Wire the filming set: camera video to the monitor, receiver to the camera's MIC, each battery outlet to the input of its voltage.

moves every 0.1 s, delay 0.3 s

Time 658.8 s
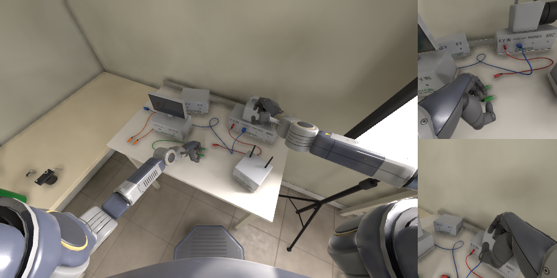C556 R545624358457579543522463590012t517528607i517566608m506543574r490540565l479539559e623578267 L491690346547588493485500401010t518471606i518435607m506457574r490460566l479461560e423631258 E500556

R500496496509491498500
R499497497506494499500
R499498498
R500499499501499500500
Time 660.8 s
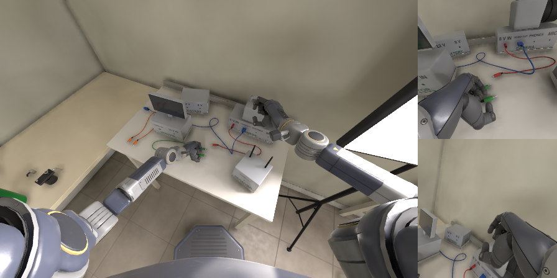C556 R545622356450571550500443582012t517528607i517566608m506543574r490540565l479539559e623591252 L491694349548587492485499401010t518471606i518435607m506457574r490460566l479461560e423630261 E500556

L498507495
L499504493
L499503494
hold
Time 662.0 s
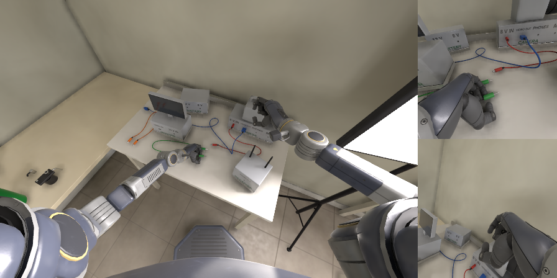C556 R545622356450571550500443582012t517528607i517566608m506543574r490540565l479539559e623592252 L491700349548587493485500401009t518471606i518436607m506457574r490460566l479461560e424629265 E500556

L500501497t498498501i500502501
Lt499496500i500504500
Lt500496500i501505500
Lt500496500i501505500
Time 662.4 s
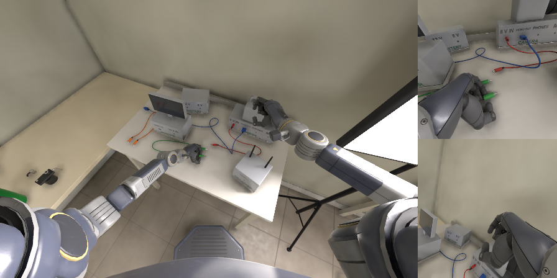C556 R545622356450571550500443582012t517528607i517566608m506543574r490540565l479539559e623592252 L491700349548587493485500401009t518471606i518435608m506457574r490460566l479461559e423629265 E500556

Li501505500r500500501
Li500505500
Lt500501499i500502499
Lt501492496i502509495m500500498r500500498l500499499
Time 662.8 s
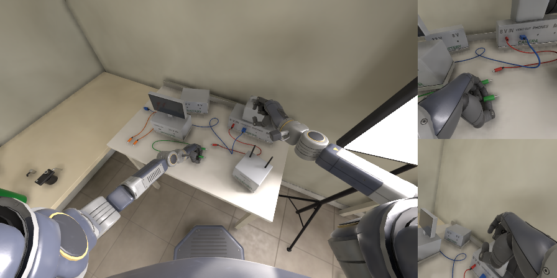C556 R545622356450571550500443582012t517528607i517566608m506543574r490540565l479539559e623592251 L491700349548587492485500401002t518466606i519441608m506457574r490460566l479461559e424629264 E500556

Lt501483491i503516490m500500497r500500497l500500498
Lt502480488i504519487m500500497l500500497
L500500497t502480488m500500497r500500497
L500496498m500500497r500500497l501499497
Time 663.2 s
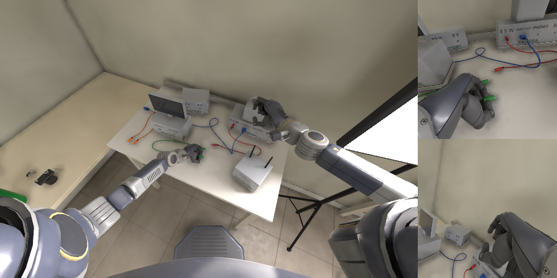C556 R545622356450571550500443582012t517528607i517566608m506543574r490540565l479539559e623592251 L491701349548587492485500401001t518466606i519443607m506457574r490460566l479461559e424629264 E500556

L500491498t502480487i504519487m500500497r500500497
L499482499t502483489i504517489m500500497r500500497l500499498
L499473499t501487493i503513493m500500497r499500497l500500498e494500495
L499479499t501491495i502510495m500500497l500500498
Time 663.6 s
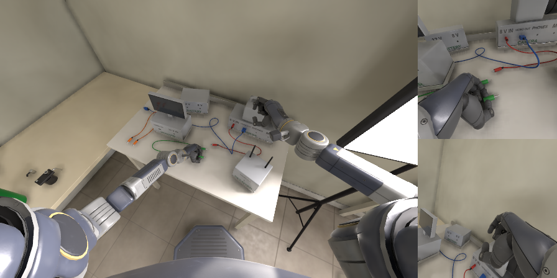C556 R545622356450571550500443582012t517528607i517566608m506543574r490540565l479539559e623592251 L491699348548587492485499401000t518465606i519444607m506457569r491460561l479460555e424629264 E500556

L499492499t501490494m500500497r500499498l500499498
Lt501491495
Lm500499498r500499499l500499499
Lr499499499l500499499
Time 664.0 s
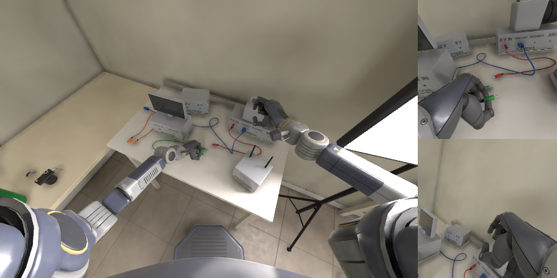C556 R545621356450571550500443582012t517528607i517566608m506543574r490540565l479539559e623591251 L491691348548587492485500401000t518465606i519444608m506457565r490460558l479460552e422630261 E500556

L500499499m500499499
hold
Lr500498499
hold
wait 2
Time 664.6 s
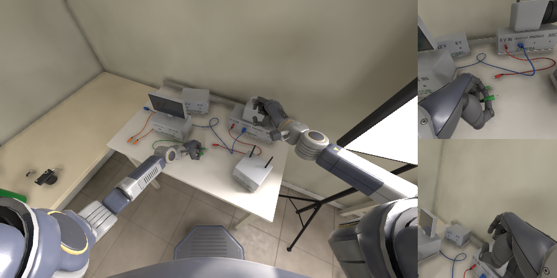C556 R545621356450571550500443582012t517528607i517566608m506543574r490540565l479539559e623591251 L491691348548587492485500401000t518465606i519444608m506455563r490458556l478458551e422630261 E500556

hold
R500500496499503501500t500501500i500498500 L503497495498498499500
R500502493497506503500t500504500i501495500 L507494490496496499500
R500504490494509505500t500504500 L513490485493492498500
R500505487492512507500t500504500 L517487480490489497500
R501506485492514507500t501506497i501493497m500500499r500500499l500500499 L519486478489488497500
R501507485492514507500t500500499i500499500m499500500r500500501l500500501 L519486478488487497500
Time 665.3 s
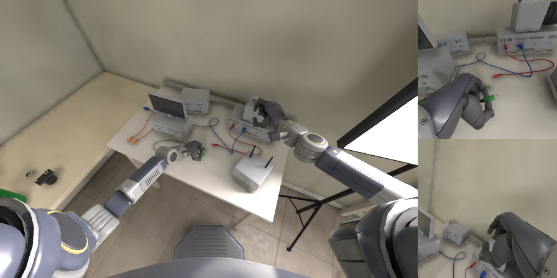C556 R545622354451571550507446584008t517530607i518563608m506543574r490541565l479539559e623592250 L494689346550586490489495401000t518465606i519444608m506455563r490457556l478458551e424631259 E500556

R500506486492514507500t501504497i501494497m500500499r499500500l500500499e494512498 L519486478488487497500
R500506486491514507500t499498501i499503501m500500501r500500501l500500501 L518487479488487497500
R499506486491514507500 L519487478488488497500
R500507486491514507500 L519486478488488497500
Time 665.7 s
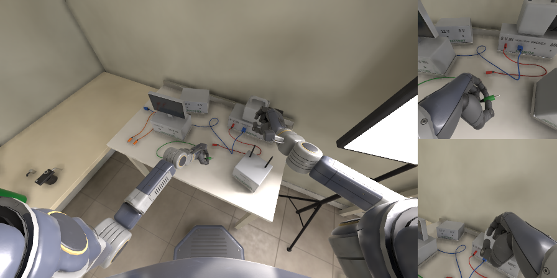C556 R546625348453572552531459586002t518534605i519559607m506543574r490540566l479539559e621597248 L502683337556582486508478403000t518465606i519444608m506455563r490457556l478458551e433635251 E500556

R500506486492514508500t500499501i500501501 L519486477488487497500
R500506486492514508500 L519486477488487497500
R500506486491514507500e487517502 L519486478488488497500
R500506486491514507500e487515504 L519487478489488497500
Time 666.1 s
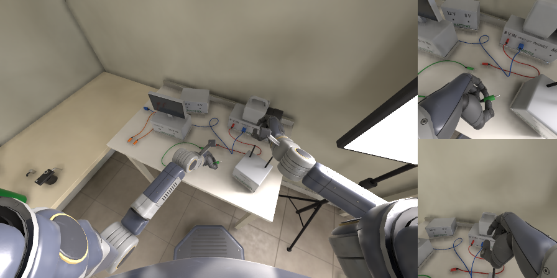C556 R546628342456574552553475581004t517533606i518561607m506543575r490540566l479539560e617603246 L511677327562576483525460412000t518465606i519444608m506455563r490457556l478458551e438636249 E500556

R500507486492514507500 L519491478488487497500
R500506486492514507500 L519494478488487497500
R500506486491514507500 L519497477488487496500
R500506486491514507500 L519500477488487496500
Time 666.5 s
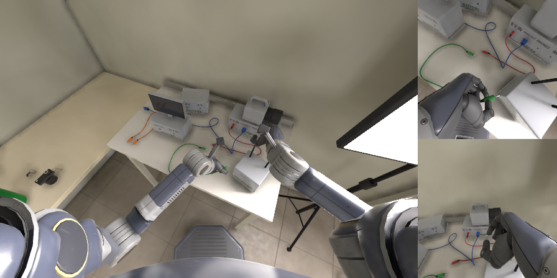C556 R547631337459575551572492569004t517533606i518561608m506543575r490540566l479539560e611611246 L520671317569570483539444427000t518465606i519444608m506455563r490457556l478458551e439636252 E500556

R500506486492513507500 L518502477488488497500
R500506486492513507500 L517505479489488497500
R500506486491514507500 L514512484492491498500
R500506486491514508500 L510520490494494499500
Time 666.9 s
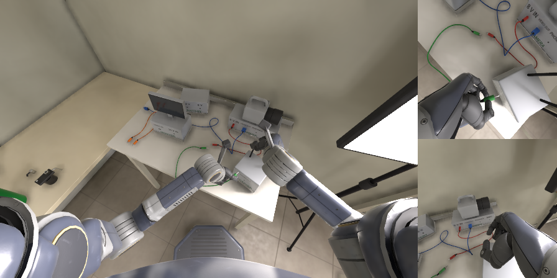C556 R547634331461577550585509552004t517533606i518561608m506543575r490540566l479539560e602620246 L529670308575564486549430448000t518465606i519444608m506455563r490457556l478458551e441636256 E500556

R500507486492514508500e480512500 L506526496497497499500e500500502
R501507487492514507500 L503529500e499500501
R501509487491514507500 L500524502t501489495i502511494
R500513487492513507500 L500515500t501487493i502513492
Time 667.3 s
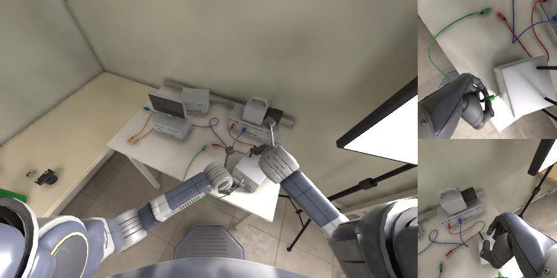C556 R547637325462579548592526530004t517533606i518561608m506543575r490540566l479539560e593626245 L536677302579561488553424462000t518465606i519444608m506455563r490457556l478458551e443635258 E500556

R500524489494510505500 L500507499t501488493i500512492
R501535492495508504500 Lt502490494i499510494
R501543494497505503500
R500545496498503502500
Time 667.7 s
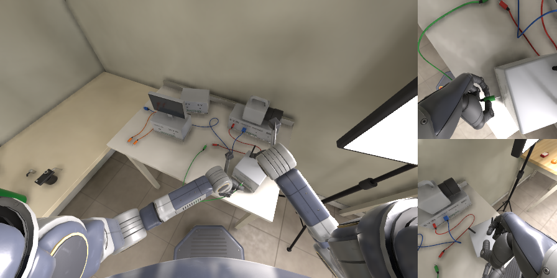C556 R548643319463581546592538508004t517533606i518561608m506543575r490540566l479539560e585631243 L536686302579560488553424463000t517465607i521444608m506455563r490457556l478458551e443635258 E500556

R500535497
R500521498499501500500
R499510498
hold
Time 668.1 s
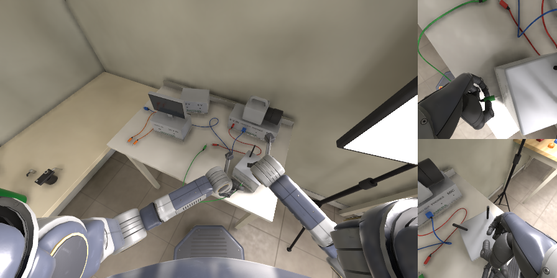C556 R548662318463581545591542499004t517533606i518561608m506543575r490540566l479539560e590628238 L536687302579560488553424462001t518465607i521444608m506455563r490457556l478458551e443635258 E500556

R500499499
hold
hold
hold
R499506499
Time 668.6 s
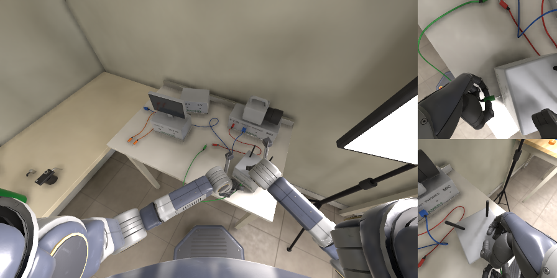C556 R548666317463581545591542498004t517533606i518561608m506543575r490540566l479539560e591627237 L536686302579560488553424462001t518465607i521444608m506455563r490457556l478458551e443635258 E500556

R499517499
R500521499
R500517499 Lt503489494i500509495
R497515499
R496512499i498506503
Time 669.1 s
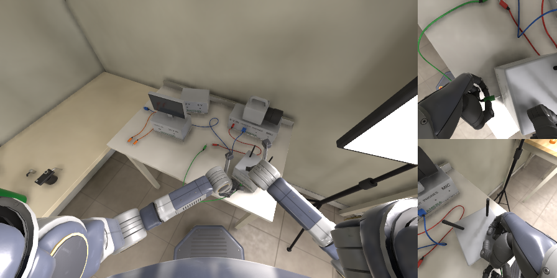C556 R548670317463581545591542498004t517533606i518561608m506543575r490540566l479539560e592627237 L536686302579560488553424462001t518465607i521444608m506455563r490457556l478458551e443635258 E500556

Ri498507504
Ri497508505r499501502
R496510499i497509505m500501501
Ri497510506
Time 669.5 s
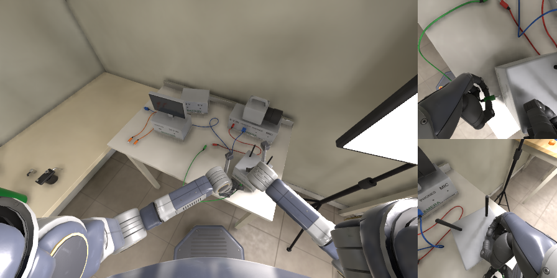C556 R550672318465582545592540498001t517533606i520556605m506543574r490540565l479539560e592627238 L537687303579560488553424462001t519465607i521444608m506455563r490457556l478458551e444636259 E500556

Ri496511506
R497511499i496512506m500501500r500501501
Ri496512506
Ri496513506 L501500502497502502500
R497511499 L503501506492505505500
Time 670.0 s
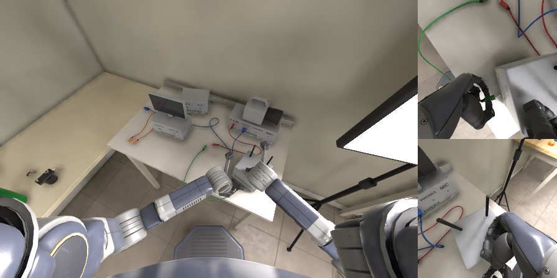C556 R549671318466582545592539498002t517533606i519557606m506543575r490540566l478539560e592627238 L536687303579560488553424462001t519465606i521444608m506455563r490457556l478458551e444635259 E500556

Ri495514506 L505500508491505505500
Ri495514506 L506499507495503503500t502488494i499511494
Ri495515506 L505499505t502489494i499510494
R498511498r501500500 L504499504i500509495
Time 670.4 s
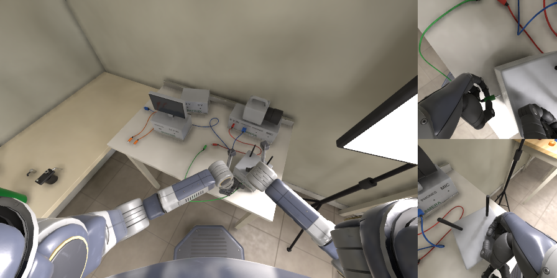C556 R550671318466582545592539499003t517533606i519558607m506544574r490540567l478539560e592627238 L537687304575563480555424466001t519465606i521444608m506455563r490457556l478458551e445634266 E500556

Ri495516506 L503499504t502490495
R498511498 Lt502488494i503511494
Rm500499500r500500499 Lt502486493i503513492
Ri495515505 Lt502484491i502516488
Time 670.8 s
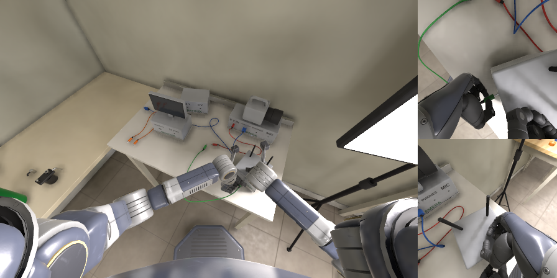C556 R549671318465582546592539499003t517533606i518559607m506544574r490541567l478539560e593627238 L539687306574564477555424467000t520465606i518444608m506455563r490457556l478458551e447631273 E500556

Lt502485491i498517486
Lt503488493i501511492
Ri495516505 L500501501t504483490i503515490
L502500502500499500500t504475483i503523481
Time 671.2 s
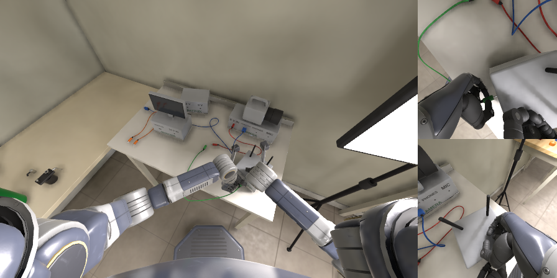C556 R549671318465582546592539499003t517533606i518559608m506543574r491541566l479539560e592627238 L540686306574563477555423467000t518465606i519444608m506455563r490457556l478458551e448631273 E500556

L503498503500498500500t505471478i502527475
L503499504499498501500t506469474i506528473
L503500505499498501500t506468474
Li508528474
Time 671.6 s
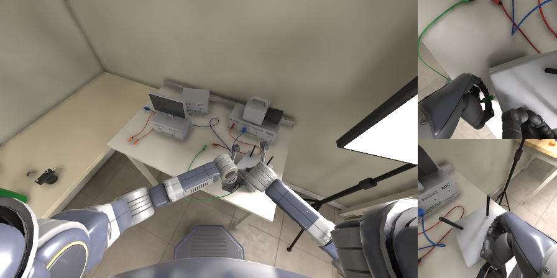C556 R549671318465582546592539499004t517533606i518560608m506543574r491541566l479539560e593627238 L540686307574563478555423467000t518465606i519444608m506455563r490457556l478458551e448631273 E500556

Ri495516505
hold
hold
hold
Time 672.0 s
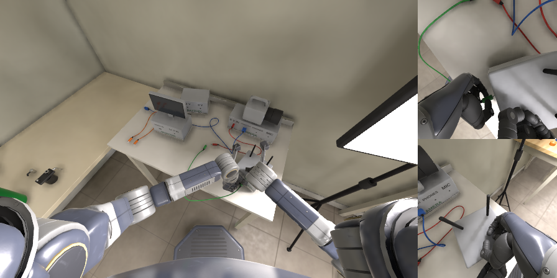C556 R549671319465582546592539500004t517533606i518560608m506543574r491541566l479539560e593627238 L541686307574564478556424469000t518463606i518443608m506455563r490457556l478458551e449630275 E500556

L503500507
L505500509499498501500
L505500510
L506500511500498500500t506471476i508529473
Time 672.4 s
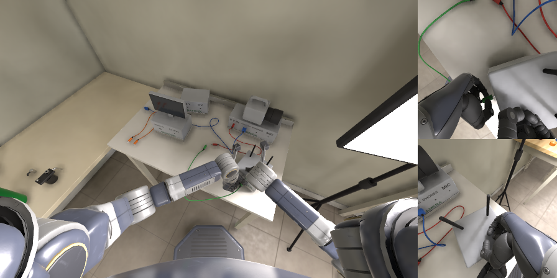C556 R549671319465582546592539500004t517533606i518560608m506543574r491541566l479539560e593627238 L541686307574564478556424468000t518463606i518443608m506455563r490457556l478458551e449630275 E500556

Ri495515505 L507499513500498500500
Ri495514505 L508499514500498500500t506472476
hold
Ri495513505 L506499511
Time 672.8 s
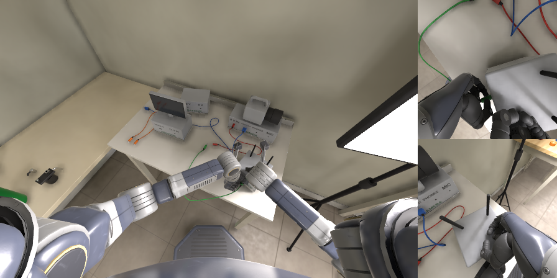C556 R549671319465582546592539500004t517533606i518561608m506543574r491541566l479539560e593627239 L542686309574564479558424470000t516462606i518442608m506455563r490457556l478458551e451629277 E500556

hold
Ri495513504
Ri495513504
L502499505
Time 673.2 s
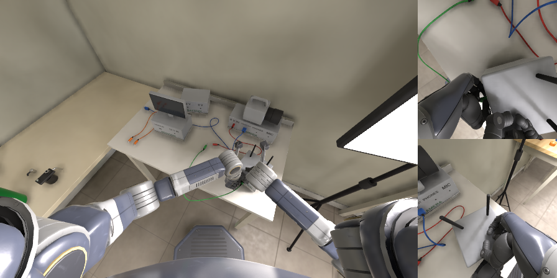C556 R549671319465582546592539500004t517533606i518561609m506543574r491541566l479539560e593627238 L543686310574564480558424471000t513461605i518442608m506455563r490457556l478458551e452629278 E500556

L500499502
Ri495512504 L499499500
L498499498499500500500
L498500498
hold
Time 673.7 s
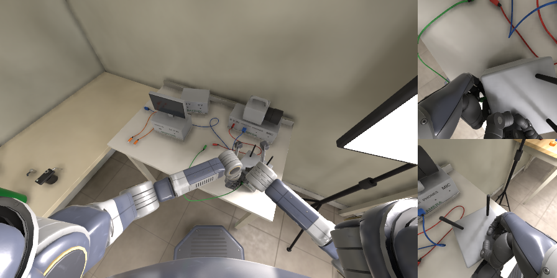C556 R549671318465582546592539500004t517533606i518560609m506543574r491541566l479539560e593627238 L543686310574564480558424471000t514461605i518442608m506455563r490457556l478458551e452629278 E500556

hold
Ri494515504 Lt504484489i504518488
L498500498t499500500i500501500
Lt500501500i500499500
Lt500502500i500497500
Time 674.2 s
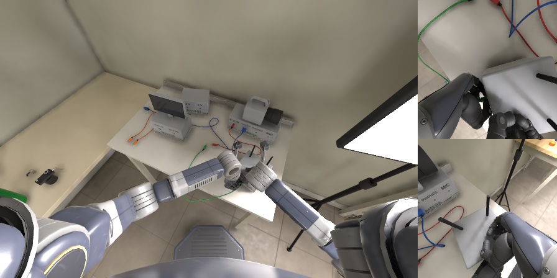C556 R549671318465582546592539499003t517533606i518559608m506543574r491541566l479539560e592627238 L542686309574564479558423471000t515462606i518442608m506455563r490457556l478458551e451629277 E500556

Lt500503499i499496499
Ri494515505 Lt501509499i499492499m500501503r500501502l500501501
Lt502509502m500501507r500503503l501503503
Lt502505501i500497500m500502507r500502506l500501504
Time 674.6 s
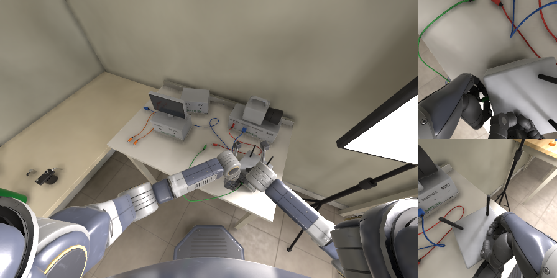C556 R549671318465582546592539499003t517533606i518560608m506543574r491541566l479539560e593627238 L542686309574564479558424472001t515464606i518440609m506455563r490457556l478458551e451629276 E500556

Lm500500506r500501504l500501503
Lt501500500m500500505l501501505
Lr500500502l501501504
Ri494516505 Lr500500502l501500504
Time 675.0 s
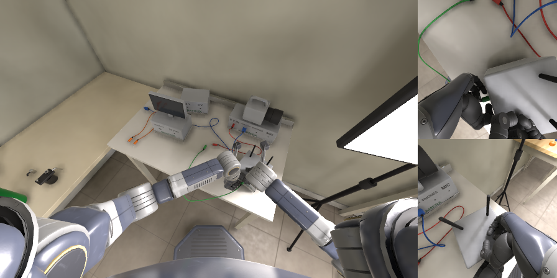C556 R549671318465582546592539499003t517533606i518560608m506543574r491541566l479539560e592627238 L542686309574564479558424472012t516472607i517433608m506457570r490460560l478460554e451629276 E500556

Lr500500502l500500502
L500500499r500500502
Lr500500502
L500500500r500500502
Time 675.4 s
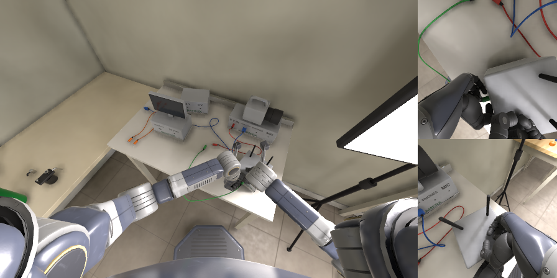C556 R549671318465582546592539499003t517533606i518560608m506543574r491541566l479539560e592627238 L542686309574564479558424472012t517472607i518434608m506457574r490460563l479461559e451629276 E500556

L498497501
L494494502e494500501
L491492503
L491491504
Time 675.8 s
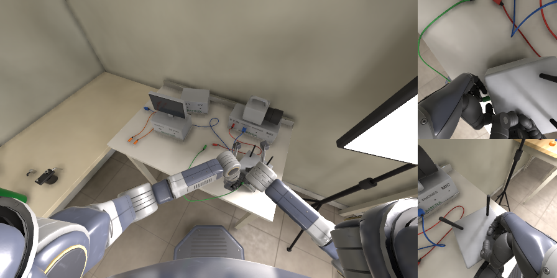C556 R549671318465582546592539499003t517533606i518560608m506543574r491541566l479539560e592627238 L542686309574564479558424472012t517472607i518434608m506457574r490460566l479461560e451630276 E500556

L493493502
Ri494516505
hold
hold
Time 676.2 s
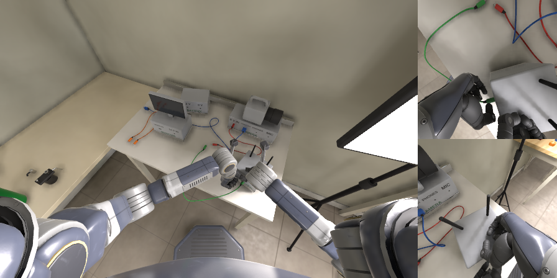C556 R549671318465582546592539499004t517533606i518560608m506543574r491541566l479539560e593627238 L538682310574564480558424472012t517472607i518434608m506457574r490460566l479461560e448630276 E500556

hold
hold
L502501501
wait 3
R500507498i494517505 L495495504503501501500
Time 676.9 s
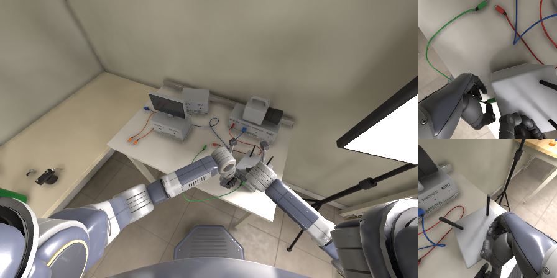C556 R549671318465582546592539499004t517533606i518560608m506543574r491541566l479539560e592627238 L537682310574564479558424472012t517472607i518434608m506457574r490460566l479461560e447630275 E500556

R500501498 L487489507506503502500
R501492498 L478483511510506503500
R502482499t500496500i494516502 L471477514514507504500
R501469500501499502500i497505499 L468473515515508504500e482501489
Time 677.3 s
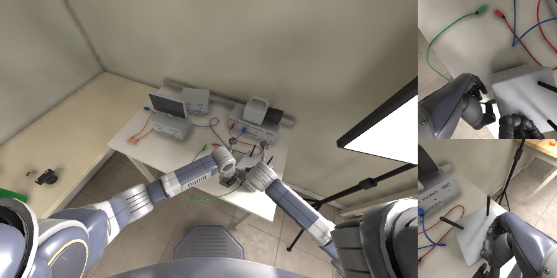C556 R549670318465582545592540499005t517533606i518562609m506543574r491541566l479539560e592627237 L536680312573565481558425468012t517472607i518434608m506457574r490460566l479461560e447630275 E500556

R499459500502498500500i501491496 L466472515515508505500e482500490
R498453502502498499500i502487495 L465473516515508505500e484501487
R498452504502497499500 L466474516515509504500e485502485
R497459507503494497500i501495498 L466474517515509504500e485502485
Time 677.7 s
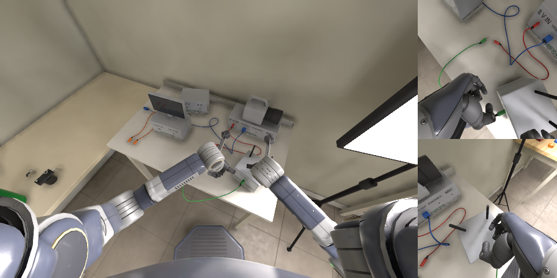C556 R549660317463582545591541500016t517529606i515578612m506543574r491541566l479539560e591628237 L522670318567573487557437448012t517472607i518434608m506457574r490460566l479461560e439631270 E500556

R496468510505492495500i500498500 L466473517516508505500e486502485
R494476513508490494500i500499500 L467473516516508505500e486501484
R493482516509487494500 L467474515515508504500e486500484
R493484517509486493500 L467474515515508504500e485498485
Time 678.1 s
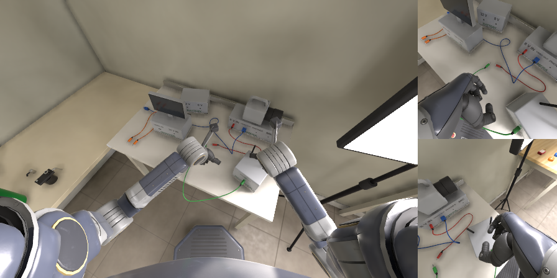C556 R548641320463581545592538508010t517529606i517566608m506543574r491541566l479539560e582632243 L507658327561579496553456428012t517472607i518434608m506457574r490460566l479461560e432632263 E500556

R493484517509486493500 L466473516515508505500e483496487
R493485517509487493500 L466474516515508505500e480494489
R493485517509487493500 L466474516516509504500e477493489
R493485517509486493500 L466474516516509504500e475491490
